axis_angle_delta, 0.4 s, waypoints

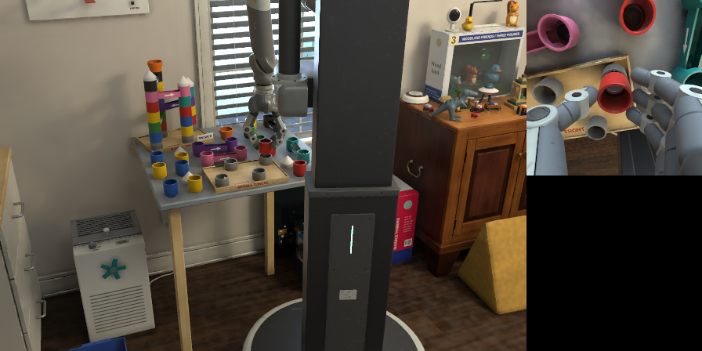R 447 205 820, 0 0 -100, 7 -100 0, 43, tips 0 -33 176, 30 29 178, 0 33 178, -30 29 178. Base. Camera -1356 247 1526, 91 -2 -42, -2 -100 -1

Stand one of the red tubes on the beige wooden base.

position: -0.1 0.0 -1.5; rotation: -0.99 0.13 0.06 0.4; gripper: 2.8; thumb: 0.0 0.2 -0.1; index: 0.0 0.0 0.0; middle: 0.0 -0.5 -0.1; ring: 0.0 0.0 0.0
base: 0.0 0.0 0.0
